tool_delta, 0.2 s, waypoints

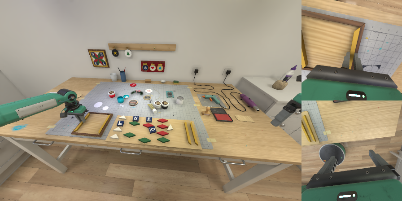R 536 300 250, 0 100 0, 100 0 -3, 110. L -475 535 468, 0 100 -1, -100 0 10, 13. Base. Camera 562, 0 61 79, 100 0 0

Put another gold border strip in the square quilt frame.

R500500500 L500500500499500500515 B500500500
